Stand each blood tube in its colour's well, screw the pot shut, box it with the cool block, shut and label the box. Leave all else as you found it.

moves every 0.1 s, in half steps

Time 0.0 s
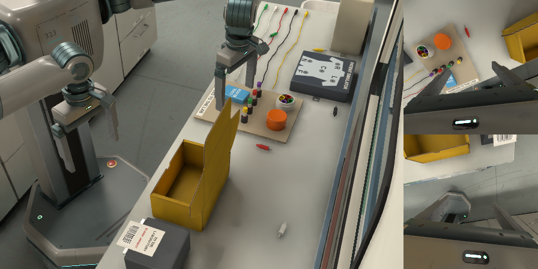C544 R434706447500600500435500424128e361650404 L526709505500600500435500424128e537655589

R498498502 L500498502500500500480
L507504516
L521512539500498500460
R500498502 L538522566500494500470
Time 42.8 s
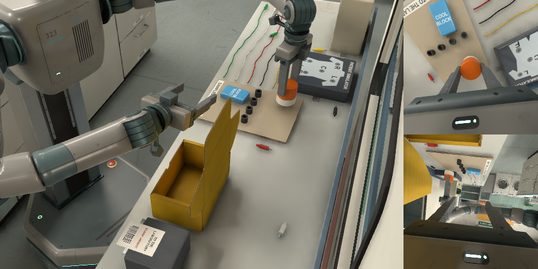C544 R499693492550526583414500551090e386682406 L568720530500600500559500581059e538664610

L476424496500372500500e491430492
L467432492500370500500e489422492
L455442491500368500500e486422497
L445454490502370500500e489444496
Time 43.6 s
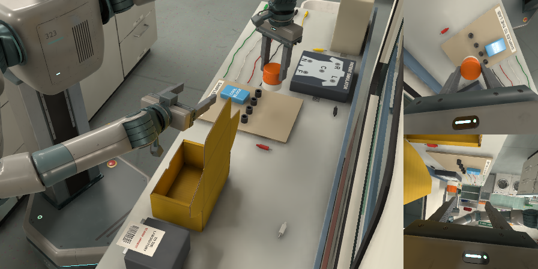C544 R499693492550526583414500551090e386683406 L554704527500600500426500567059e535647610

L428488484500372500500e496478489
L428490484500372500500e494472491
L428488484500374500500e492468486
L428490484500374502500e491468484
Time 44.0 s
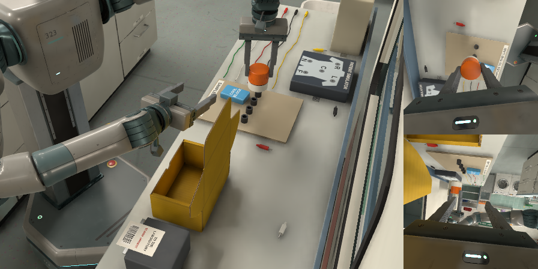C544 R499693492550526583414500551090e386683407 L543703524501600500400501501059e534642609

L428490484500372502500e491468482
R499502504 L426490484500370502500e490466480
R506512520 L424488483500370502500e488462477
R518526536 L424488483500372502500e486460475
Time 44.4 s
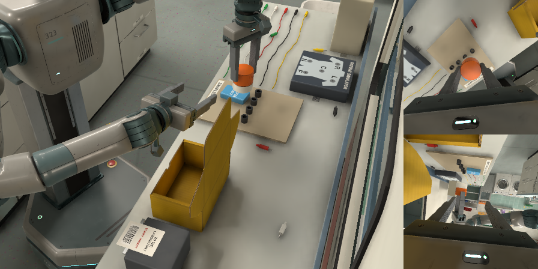C544 R499694493550526583414500551090e387683407 L531702521500600500425500434059e532636607

R530540557 L426490484500372502500e486460475
R540552571 L432490485500370500500e484458475
R539554573 L435492488500372500500e482458474
R533548561 L441492489500380500500e482460476
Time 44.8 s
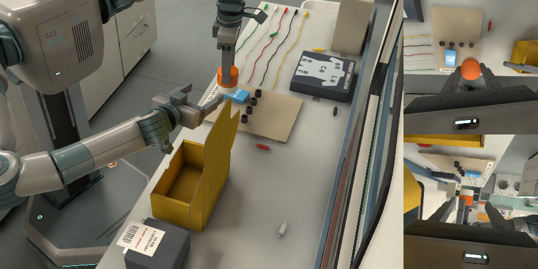C544 R505701503549526583414500551090e395686410 L520700519501600500488500401059e529629603

R521530541 L457492492500414502500e487472483
L476494496500450502500
hold
L496498501500494500500
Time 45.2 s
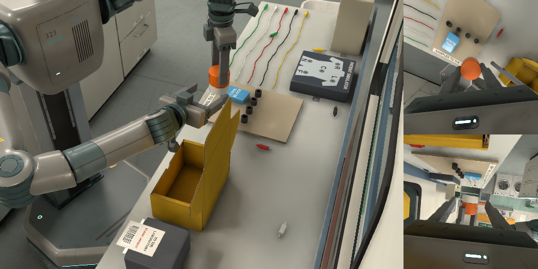C544 R508705508550526583414500551090e399688412 L515700518500600500526500403059e528625602

hold
hold
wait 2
R496496501
hold
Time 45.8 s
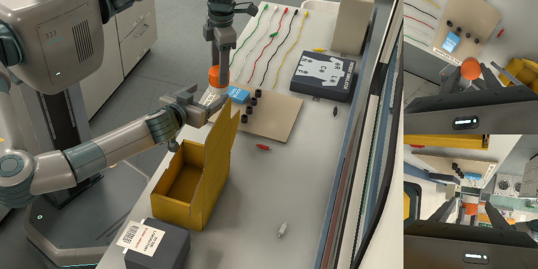C544 R508705508550526583414500551090e399688412 L515700518500600500526500403059e527625602

hold
hold
R508504520500500500497
R521510539500500500492
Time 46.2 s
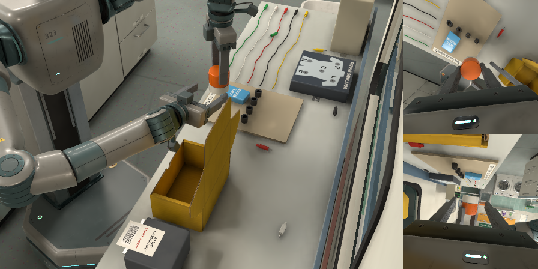C544 R509706509550526583414500551082e400688413 L514700518500600500526500403059e527625602

R533516561
R540520571
R538520568500500500500
R534516559
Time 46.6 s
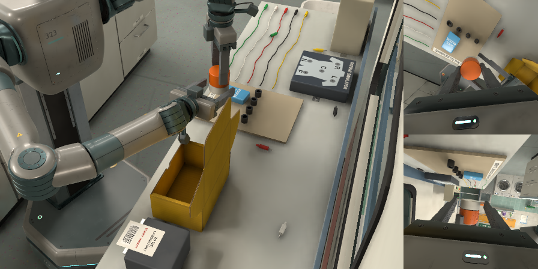C544 R515709520549526583414500551082e409689418 L515700518500600500526500403059e527625602

R521512539
R508504520500500500497
hold
hold
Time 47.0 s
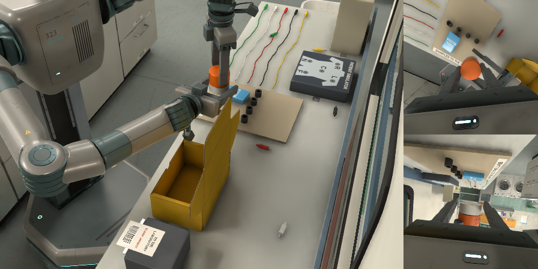C544 R518710523549526583414500551079e413689421 L515700518500600500526500403059e528625602

R498498502500500500473
R498498502
hold
hold
R496498499500500500492
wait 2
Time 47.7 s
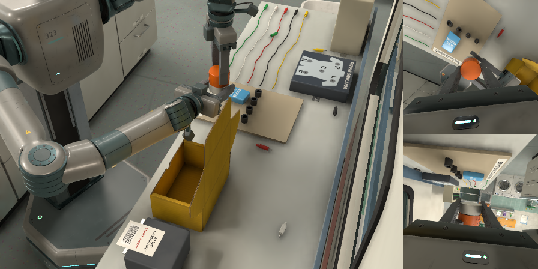C544 R518710523549526583414500551059e413689421 L515700518500600500526500403059e527625602

L498498500500544500500
L498498500500588500500
L498498500500622500500e515532495
R498498502 L498498500498632500500
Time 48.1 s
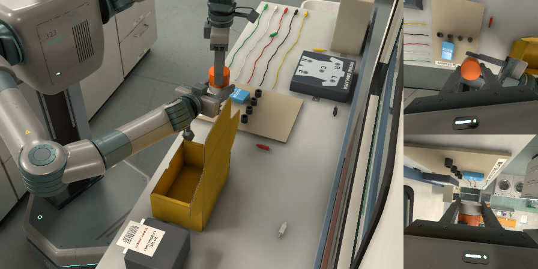C544 R518710523549526583414499551059e413689421 L515700518500600500480500402059e529628602

L498498500498636500500
L496498499498638500500e513530494
L496498499500638500500
L496498499500638500500
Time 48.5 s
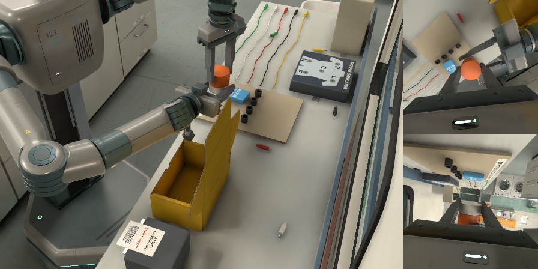C544 R518710523549526583414499551059e413689421 L515700518499600500417499445059e531633601

L496498499498638500500
L498498500498638500500e511530494
L498498502498638500500
L496498501500640500500
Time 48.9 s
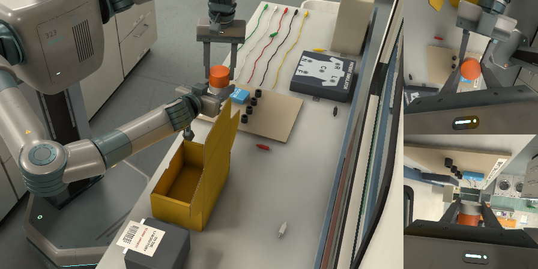C544 R518710523549526583414499551059e413689421 L515700518499600500402499520059e533638601

R496498501500500498500 L496498499498640500500e509528494
L496498499498634500500
L498496500498608500500
L498496500500578500500
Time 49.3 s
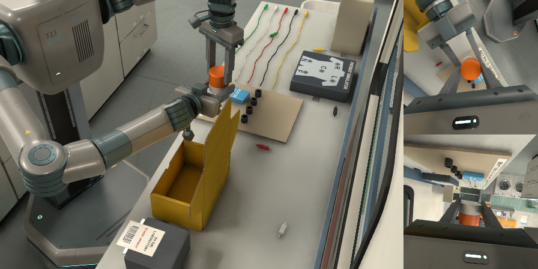C544 R518710523549526583414500551059e413689421 L515700518499600500438500579059e535642600

L498496500500556500500
L496496499500546500500
L496496499500544500500
L496496499498542500500e501506494
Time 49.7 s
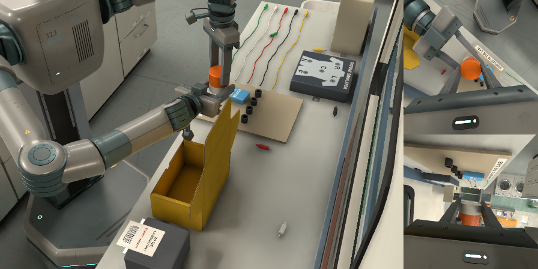C544 R518710523550526583414500552059e413689420 L515700518499600500461500592059e535644599

L498496500498542500500
L498496500500542500500
R496498501 L498496502500536500500
R498498502500498500500 L496498499500492500500
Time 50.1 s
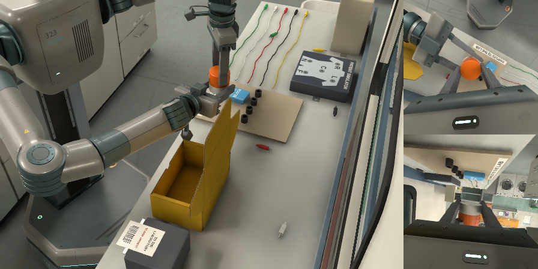C544 R518710523552525582416500554058e413688420 L515700518499600500478500598059e535645599

L496498499
hold
R498498500500502500504 L498498500500490500500
hold
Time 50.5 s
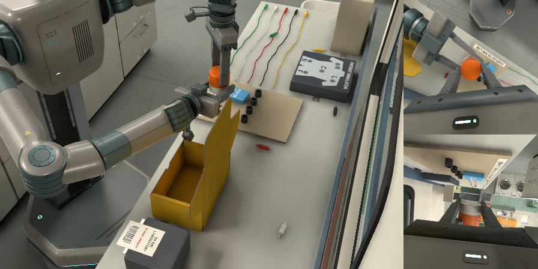C544 R518710523550525583414500552058e413690420 L515700518499600500471500596059e535645599

L496496499500500500500
L496496499500510500500
L496498499500516500500
R498498502
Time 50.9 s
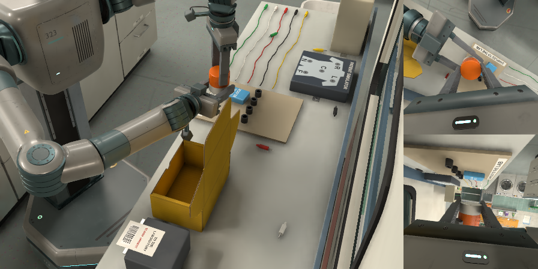C544 R518710523551525582415499553058e413688420 L515700518499600500475500597059e535645599

L496498499500510500500
hold
hold
hold
